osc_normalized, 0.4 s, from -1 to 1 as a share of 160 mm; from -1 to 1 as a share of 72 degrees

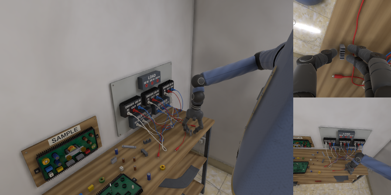R 543 -419 37, 11 3 -99, 94 32 12, 24, tips 0 -24 176, 15 23 178, -15 22 178. Base. Camera 113 538 750, 60 -70 -40, -77 -63 -6

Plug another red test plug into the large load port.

[0.000, -0.005, -0.057, 0.002, -0.004, 0.003, 0.68, 0.000, 0.000, 0.000, 0.000, 0.000, 0.000, 0.000, 0.000, 0.000, 0.000, 0.000, 0.000]
